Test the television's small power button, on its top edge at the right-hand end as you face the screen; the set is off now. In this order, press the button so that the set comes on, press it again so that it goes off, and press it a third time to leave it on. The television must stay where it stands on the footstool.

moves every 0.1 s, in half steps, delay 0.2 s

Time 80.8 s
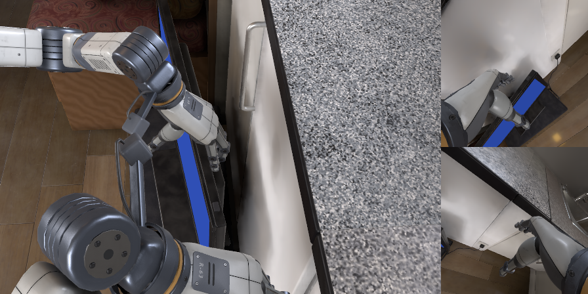C553 R506625292500600499600500499096t515488623i521606624m504606625r487607622l472604602e447602238 L490658365477597503403477512096t515512623i521395624m504394626r488394622l473400605e434638406

Le501490506
hold
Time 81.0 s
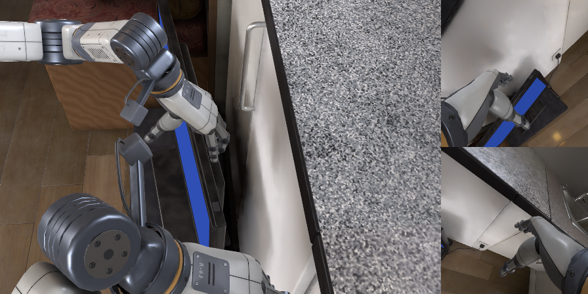C553 R506625292500600499600500499096t515488623i521606624m504606625r487607622l472604602e447602238 L490655366476597503404476512096t515512623i521395624m504394625r488393622l472399604e434635408

hold
L500502500
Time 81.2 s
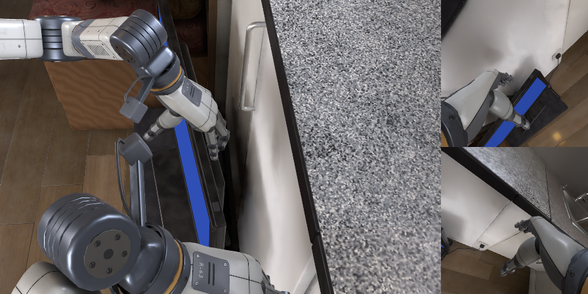C553 R506625292500600499600500499096t515488623i521606624m504606625r487607622l472604602e447602238 L490655367476597503404476512096t515512623i521395624m504394625r488393622l472399604e434634409

hold
hold
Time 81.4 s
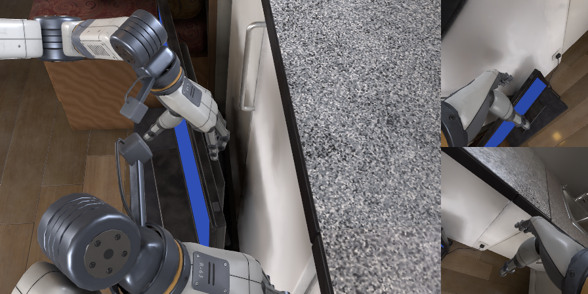C553 R506625292500600499600500499096t515488623i521606624m504606625r487607622l472604602e447602238 L490655367476597503404476512096t515512623i521395624m504394625r488393622l472399604e434634409

hold
hold
